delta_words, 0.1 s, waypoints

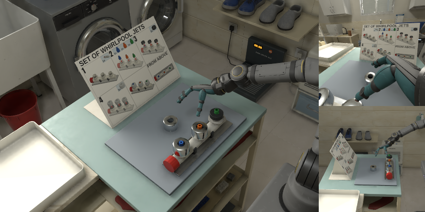R 53 861 862, -55 69 -48, -66 -1 75, 81, tips 13 -9 104, 18 86 105, 3 89 106. Base. Camera 1849, -4 70 71, 100 6 0

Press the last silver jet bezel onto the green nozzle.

R left 34 down 28 away 55 tipnear 1 ccw 7 tipleft 1i500502499m501498500 B500499501
